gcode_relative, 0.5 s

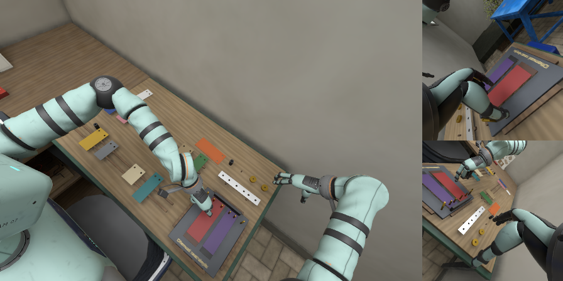R 554 -384 1025, 0 0 -100, 0 100 0, 81, tips 13 -10 103, 18 89 104, 3 90 105. L 355 -190 929, 0 -1 -100, 0 100 -1, 41, tips 12 -3 104, 13 -76 105, 5 -36 62. Base. Camera 220 -240 1599, 47 24 -85, 61 -79 11

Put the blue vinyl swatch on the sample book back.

T1 G91 G1 X0.2 Y0.5 Z0.1
T2 G91 G1 X25.0 Y114.0 Z-0.9 A0.0 B0.0 C0.0 S30.8
T2 M100 (thumb) 0.8 -5.1 0.0
T2 M100 (index) 0.0 5.2 0.0
